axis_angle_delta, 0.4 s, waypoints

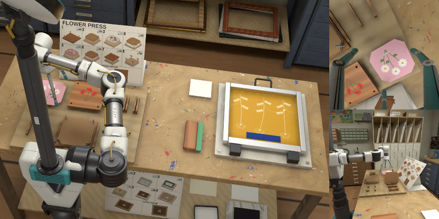R 569 203 83, -1 0 -100, 86 50 -1, 175, tips 0 -96 200, 83 48 200, -83 48 200. Base. Camera -742 -410 1695, 62 3 -78, 12 -99 6

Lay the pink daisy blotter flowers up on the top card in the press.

position: 1.7 1.5 -2.8; rotation: 0.40 -0.92 0.01 0.8; thumb: 0.0 0.0 0.0; index: 0.0 0.0 0.0; middle: 0.0 0.0 0.0
base: 0.0 0.0 0.0
